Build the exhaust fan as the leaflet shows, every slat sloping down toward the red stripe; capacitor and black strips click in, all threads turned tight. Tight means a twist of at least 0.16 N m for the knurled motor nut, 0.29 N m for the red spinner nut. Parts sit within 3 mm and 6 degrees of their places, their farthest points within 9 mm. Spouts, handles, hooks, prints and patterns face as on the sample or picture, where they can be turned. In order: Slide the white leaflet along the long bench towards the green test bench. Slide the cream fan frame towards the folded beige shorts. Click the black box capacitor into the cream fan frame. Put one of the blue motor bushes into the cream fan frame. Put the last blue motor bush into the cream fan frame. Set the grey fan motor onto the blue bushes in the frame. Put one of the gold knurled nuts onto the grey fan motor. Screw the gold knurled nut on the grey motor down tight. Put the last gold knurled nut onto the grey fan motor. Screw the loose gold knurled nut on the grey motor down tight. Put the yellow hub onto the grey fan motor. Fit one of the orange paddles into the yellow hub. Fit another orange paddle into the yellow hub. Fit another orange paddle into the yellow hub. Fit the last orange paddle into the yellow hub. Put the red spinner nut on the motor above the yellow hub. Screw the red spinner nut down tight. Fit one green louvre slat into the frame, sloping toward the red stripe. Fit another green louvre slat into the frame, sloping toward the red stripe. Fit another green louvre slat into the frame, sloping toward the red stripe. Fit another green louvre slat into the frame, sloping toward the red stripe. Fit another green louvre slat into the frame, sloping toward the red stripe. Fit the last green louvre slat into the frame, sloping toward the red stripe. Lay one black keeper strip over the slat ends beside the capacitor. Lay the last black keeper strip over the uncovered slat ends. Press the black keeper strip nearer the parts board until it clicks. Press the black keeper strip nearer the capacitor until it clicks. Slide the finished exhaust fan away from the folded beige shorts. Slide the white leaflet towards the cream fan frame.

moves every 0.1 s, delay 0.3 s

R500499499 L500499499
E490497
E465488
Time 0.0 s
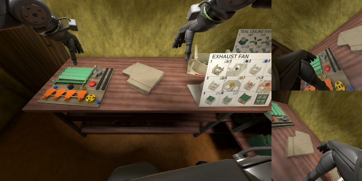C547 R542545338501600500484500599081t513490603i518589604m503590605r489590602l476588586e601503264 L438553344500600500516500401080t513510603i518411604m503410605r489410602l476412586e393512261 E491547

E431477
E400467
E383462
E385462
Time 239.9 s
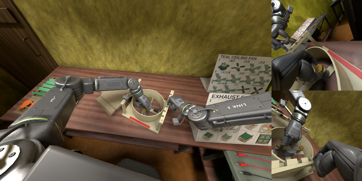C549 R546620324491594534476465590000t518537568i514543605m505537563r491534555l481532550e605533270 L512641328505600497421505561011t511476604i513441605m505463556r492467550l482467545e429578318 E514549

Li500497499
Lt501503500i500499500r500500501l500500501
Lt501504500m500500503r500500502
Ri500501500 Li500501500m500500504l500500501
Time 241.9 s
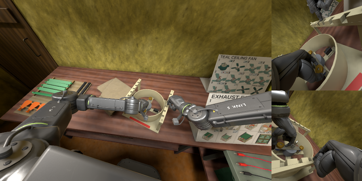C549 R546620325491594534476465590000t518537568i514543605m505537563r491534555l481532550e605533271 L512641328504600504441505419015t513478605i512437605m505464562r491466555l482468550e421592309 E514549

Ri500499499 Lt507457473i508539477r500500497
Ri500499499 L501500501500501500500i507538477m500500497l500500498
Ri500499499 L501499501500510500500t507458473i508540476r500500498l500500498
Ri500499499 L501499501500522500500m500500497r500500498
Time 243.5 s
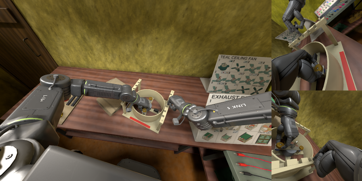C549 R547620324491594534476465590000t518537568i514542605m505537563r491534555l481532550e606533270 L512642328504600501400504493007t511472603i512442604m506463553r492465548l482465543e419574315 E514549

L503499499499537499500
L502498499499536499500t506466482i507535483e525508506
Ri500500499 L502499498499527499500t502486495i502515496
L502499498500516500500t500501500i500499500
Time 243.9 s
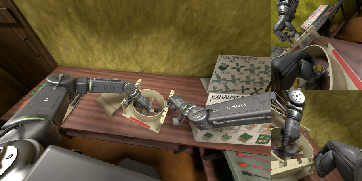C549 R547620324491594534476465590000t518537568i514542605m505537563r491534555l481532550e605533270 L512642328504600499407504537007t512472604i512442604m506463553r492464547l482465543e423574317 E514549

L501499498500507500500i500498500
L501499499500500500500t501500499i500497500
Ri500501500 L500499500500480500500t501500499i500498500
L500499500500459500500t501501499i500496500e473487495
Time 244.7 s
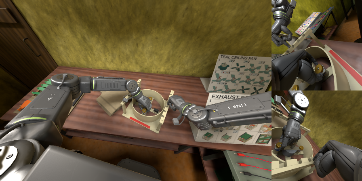C549 R546620324491594534476465590000t518537568i514542605m505537563r491534555l481532550e605533270 L512642328503600498412504547014t512477603i512438604m506463553r492464547l482465543e426575318 E514549

L501499499500482499500t501504501m500500506r500502503l501502505
L501499499500483499500m500500505r500501504
L500500499500483500500i500499500m500500504
Ri500501500 L500499500500483500500m500500503r500499503l500500501
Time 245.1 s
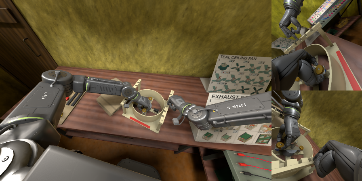C549 R546620324491594534476465590000t518537568i514543605m505537563r491534555l481532550e605533271 L512641328505600499401505511019t512483604i512439605m506463557r492465550l481466546e421571317 E514549

L500500499500477500500r500500502l500500501
L500501499500463500500l500500501
L501502499500449500500
L501502501500437500500l500500501
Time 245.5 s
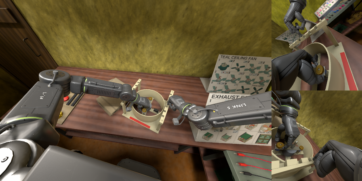C549 R546620324491594534476465590000t518537568i514543605m505537563r491534555l481532550e605533271 L512641328505600501400505492020t513484604i512438605m506463562r492466554l482467549e419570317 E514549

L501500503501435499500t500496500i500503500
L501499503502452498500t500495500i500505500
L501499501502473499500t500495500i500505500
L500500500t500496500i500505500
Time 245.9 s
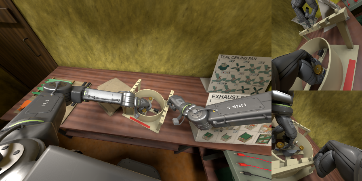C549 R546620324491594534476465590000t518537568i514543605m505537563r491534555l481532550e606533271 L512642327502600502419503441020t513484605i512438605m506463562r492466555l482467550e418581313 E514549

Lt500496500i501505500
Lt500496500i501500500
L500500500500500500500t501490497i502511497
Ri500500499 Lt503473489i505529488m500500498r500500498l501500498
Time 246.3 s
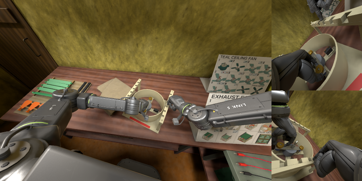C549 R546620325491594534476465590000t518537568i514543605m505537563r491534555l481532550e605533271 L512641328503600504442505419013t513478605i512442605m506463562r492466555l482467550e422590310 E514549

Ri500500499 Lt505460477i508541475m500500497
L500500500500507500500t506458474i510542471r500500497l501500498
L500500500500518500500t506458473i510542471m500500497l500500498e491486503
L501500500500528500500t506459474i510543471r500500498l500500498
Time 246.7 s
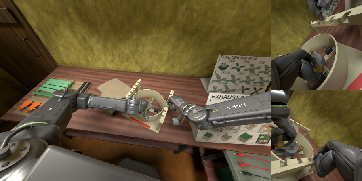C549 R546620324491594534476465590000t518537568i514543605m505537563r491534555l481532550e605533271 L512641328503600504443505418009t513475604i512445605m506463561r492466554l482467549e422590310 E514549

L501500501500534500500m500500497r500500498l500500498
Ri500500499 L501500501500536500500r500500498l500500498
Ri500500499 L501500501500536500500
Ri500500499 L502500500500537499500t506461475m500500498r500500498l500499498
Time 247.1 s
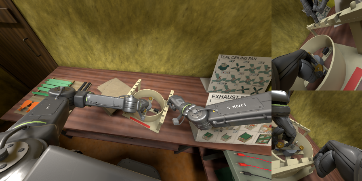C549 R547620325491594534476465590000t518537568i514543605m505537563r491534555l481532550e606533271 L512642328503600504428505431007t513473604i512443605m506463558r492467552l482467546e420587311 E514549

Ri500500499 L502500500499537499500e505465514
Ri500500499 L502499500499536499500
Ri500500499 L501499500500536500500i511545470m500499498r500499499l500499499
L502499501500535500500
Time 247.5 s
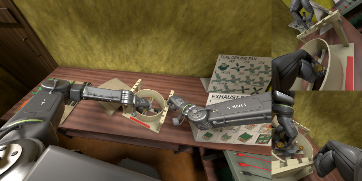C549 R547620325491594534476465590000t518537568i514543605m505537563r491534555l481532550e606533271 L512642328504600502406504466007t513473603i512443605m506463555r492467549l482466544e417579313 E514549

L502499501500536500500
L502499500500536499500
L502499499500537499500r499499499
L502499499499537499500
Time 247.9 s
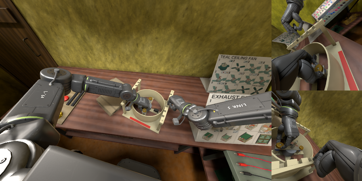C549 R547620324491594534476465590000t518537568i514543605m505537563r491534555l481532550e605533270 L512642328504600500400504505008t512473603i512443605m506462553r492466548l482465543e421568317 E514549

L502499498499537499500t506462477i510543473
L502499498499530499500t502480492i504524491
Ri500501500 L502499498499520499500t500500499i500499500r501501500
Lt500501500e510499503
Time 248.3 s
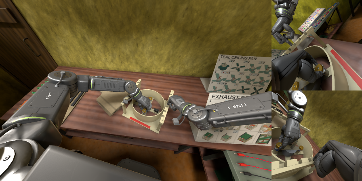C549 R547620324491594534476465590000t518537568i514542605m505537563r491534555l481532550e606533270 L512641328504600498410504544008t513473603i512443605m506462553r491465547l482465543e425572318 E514549

L500500499500503500500i500497500
L500499499500486501500t500499500i500497500
L499499500501463501500t500500499i500496500
L499498500500449501500t500506499i500496500m500501504r500500502l500501501
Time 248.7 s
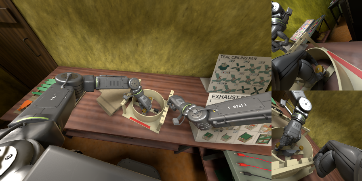C549 R546620324491594534476465590000t518537568i514542605m505537563r491534555l481532550e605533270 L513641327504600497422506562012t513477604i512442605m506462553r492466547l482465543e430575319 E514549

L499497499500446499500t500507500i500498500m500502506r499500504l500502504
L500497498499450498500t500505501i500501500m500501506l500501503
Ri500501500 L501497496499451498500m499500505r500500502
L502499496499448498500r500499503l500500501
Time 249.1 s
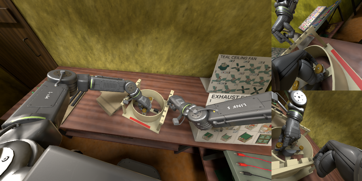C549 R546620324491594534476465590000t518537568i514543605m505537563r491534555l481532550e605533270 L512642328503600499407503537016t513479603i512438605m506463554r492466548l482465543e425571318 E514549

L502500499500441499500m500500502l500500501
L501500503502433499500r500500503l500500501
L501500505503433498500t500497500i500502500m500500501r500501503l501501503
L501499504503451498500t500495500i500504500r500501502l501501503
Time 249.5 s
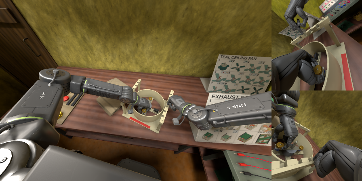C549 R546620324491594534476465590000t518537568i514543605m505537563r491534555l481532550e605533271 L512641326503600500403503474020t513484604i512438605m505464561r492466553l482466547e420569317 E514549

Lt500495500
Lt500496500i500504500
Ri500500499 Lt500496500i500504500
L500500500500499500500t500496500i500504500
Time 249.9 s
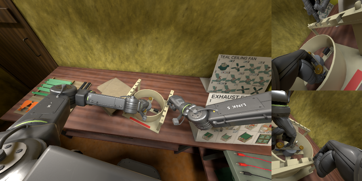C549 R546620324491594534476465590000t518537568i514543605m505537563r491534555l481532550e605533271 L513641327503600503435504424017t513481604i512440605m505464562r492466556l482467549e421585312 E514549

Lt500499500i501501500
Lt501481493i503519493m500500499r500500498l500500499
Ri500500499 Lt504465482i506534482m500500497l500500498
Ri500500499 L500500500500507500500t506458473i509541473r500500497l501500498
Ri500500499 L500500500500518500500t506459475m500500497l501500498e491486503
Ri500500499 L501499501500528500500t506459475i509541473m500500497r500500498l501500498
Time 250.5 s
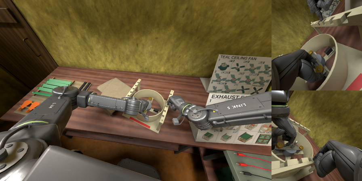C549 R546620325491594534476465590000t518537568i514543605m505537563r491534555l481532550e605533271 L513641328503600504443505418010t513476604i513444605m505464562r492466555l482467550e423587312 E514549

Ri500500499 L501500501500534500500r500500498l500500498
L501500501500536500500m500500497r500500498l500500498
L501500500500537500500
Ri500499499 L501500500500537500500m500500498r500500498l500500498
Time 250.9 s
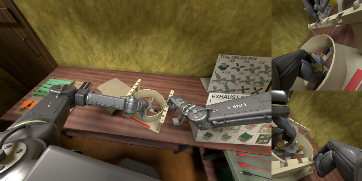C549 R547620325491594534476465590000t518537568i514543605m505537563r491534555l481532550e606533271 L512641328503600504431505428007t513474604i512444605m505464558r492467552l483467547e420584313 E514549

L501500499499537499500e509461514
L501499499499536499500m500499498r500499498l500499499
Ri500500499 L501499500500536500500
L501499501501535500500
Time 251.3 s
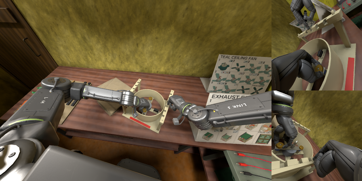C549 R547620325491594534476465590000t518537568i514543605m505537563r491534555l481532550e606533271 L513641327504600502410505456007t513474604i512444605m505464555r492467551l482467545e418575315 E514549

L502499501501535500500
Ri500501500 L502499500500536499500t505461475i510543472m500499500r500499499l500499499
L502499499499537499500
L502499498498538499500t500462476
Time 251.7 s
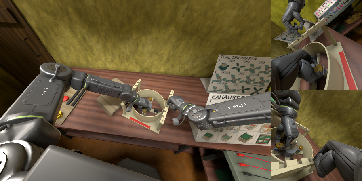C549 R547620324491594534476465590000t518537568i514542605m505537563r491534555l481532550e605533270 L512641327504600500400504500008t514473604i512443605m505463553r492466548l482466544e423563319 E514549

Ri500502500 L502499497499538499500t499463478i509542474
L502499497499531499500t497481492i504523492
L501499497499520499500t499500500i500499500
Ri499503500 Lt498501500
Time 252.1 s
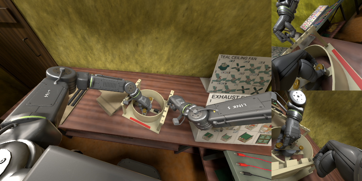C549 R547620324491594534476465590000t518537568i514542605m505537563r491534555l481532550e606533270 L512641328504600499406504534007t520472603i512443605m505462553r492465548l482465543e426569319 E514549

Ri499503500 Lt498500500i500498500
Ri499503500 Lt498500500i500498500
Lt499501499i500497500
L500500501500500501500t496507500i500496500m500501504r500500502l500501501
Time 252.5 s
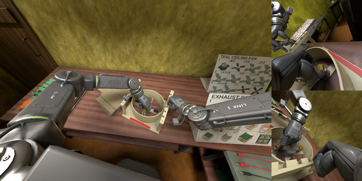C549 R546620324491594534476465590000t518537568i514542605m505537563r491534555l481532550e605533270 L513641328505600497421505561010t522475604i512442605m505462553r492465548l482465543e430573319 E514549

Lt493508500i500498500m500500505r500501505l500502505e501496501
Ri499503500 L500500500500485501500t493507500i501500500m500500505l500501504
L499500500501463501500t496502500m500500505e479482498
L499499500501450500500m500501504r500500502l500500501
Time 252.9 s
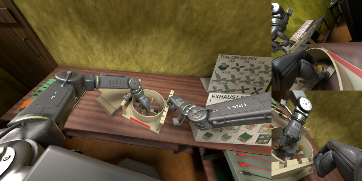C549 R546620324491594534476465590000t518537568i514543605m505537563r491534555l481532550e605533271 L513641327505600496422506563014t520477604i512439605m505462553r492465548l482465543e431573320 E514549

L499497499500450499500t500499501m500501503r500500503l501500503
L500497498499457498500e494469502
L501497497499461498500e490489498
L501499496499458499500
